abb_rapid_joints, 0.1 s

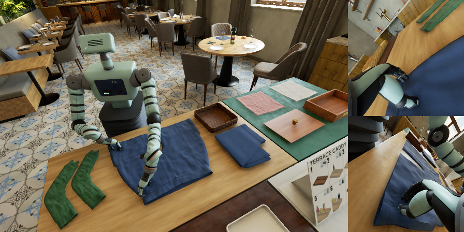R joints 30 13 -32 105 83 -106 -7, 376 11 13, 0 0 -100, -4 100 0, 13, tips 13 29 103, 18 52 104, 4 56 104. L joints 52 15 11 54 51 -80 -11, 664 243 14, 0 0 -100, -88 47 0, 49, tips 13 -10 104, 18 -69 105, 4 -72 105. Torso joints 243. Base. Camera 1129 432 853, -79 -2 -62, 2 100 -6
T_ROB_R: MoveAbsJ [30.1,12.6,-31.9,105.2,83.5,-105.8,-6.7], vmax, fine, tool0;
T_ROB_R: g_MoveTo 12.6;
T_ROB_R: Set_thumb [13.4,28.9,102.8];
T_ROB_R: Set_index [17.7,52.2,103.8];
T_ROB_R: Set_middle [3.9,55.8,104.2];
T_ROB_L: MoveAbsJ [51.6,15.1,10.8,54.1,50.6,-79.7,-10.9], vmax, fine, tool0;
T_ROB_L: g_MoveTo 48.5;
T_ROB_L: Set_thumb [12.5,-9.7,104.3];
T_ROB_L: Set_index [17.5,-69.3,105.3];
T_ROB_L: Set_middle [3.7,-72.3,104.8];
Set_torso [243.2];
Set_base [0.0,0.0,0.0];

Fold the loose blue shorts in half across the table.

T_ROB_R: MoveAbsJ [30.2,12.6,-31.9,105.1,83.5,-105.8,-6.7], vmax, fine, tool0;
T_ROB_R: g_MoveTo 9.3;
T_ROB_R: Set_thumb [13.5,29.3,102.8];
T_ROB_R: Set_index [17.7,49.7,103.8];
T_ROB_R: Set_middle [3.9,53.7,104.1];
T_ROB_L: MoveAbsJ [51.7,15.1,10.8,53.8,50.6,-79.5,-11.0], vmax, fine, tool0;
T_ROB_L: g_MoveTo 56.8;
T_ROB_L: Set_thumb [12.4,-5.3,103.7];
T_ROB_L: Set_index [17.5,-71.8,104.6];
T_ROB_L: Set_middle [2.7,-75.8,105.0];
Set_base [-0.1,-0.1,0.0];
